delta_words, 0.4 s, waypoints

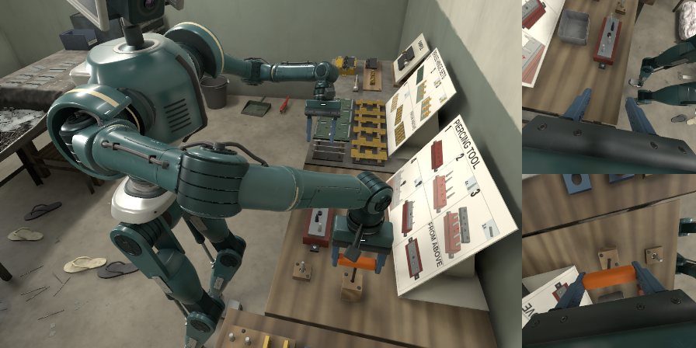R 172 611 445, 0 100 1, -97 0 25, 79. L 156 578 899, -13 82 -56, -97 1 24, 62. Base. Camera 1548, -4 62 78, 100 6 0

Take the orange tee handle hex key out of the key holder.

R left 6 up 59 away 30 ccw 6 close 14 L right 0
